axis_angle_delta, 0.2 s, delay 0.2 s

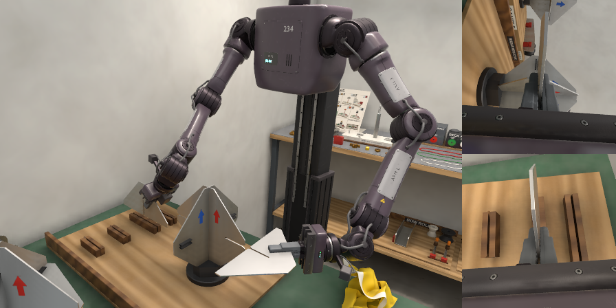R 547 -165 104, 9 -64 -76, -99 -14 0, 3. L 478 318 150, 83 -56 0, 1 0 100, 3. Base. Camera 1026 764 634, -63 -70 -33, -75 66 2

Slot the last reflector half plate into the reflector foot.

right position: 0.2 0.2 0.6; rotation: 0.67 -0.52 0.53 2.8; gripper: 0.0
left position: 0.0 0.0 0.0; rotation: -0.43 -0.90 0.04 0.1; gripper: 0.0
base: 0.0 0.0 0.0
